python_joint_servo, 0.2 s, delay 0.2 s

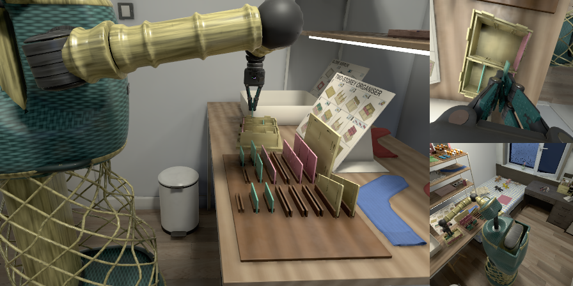R joints 101 13 78 97 99 80 9, 673 157 142, -1 -2 -100, -96 28 0, 3. Torso joints 604. Base. Camera 299 -1028 460, 17 91 -37, 98 -18 1
arm.servo_j([1.754, 0.226, 1.357, 1.700, 1.736, 1.396, 0.152])
arm.gripper.move(0.003)
torso.move(0.604)
base.move(0.000, 0.000, 0.000)

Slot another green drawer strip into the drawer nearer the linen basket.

arm.servo_j([1.727, 0.161, 1.343, 1.624, 1.717, 1.374, 0.152])
arm.gripper.move(0.000)
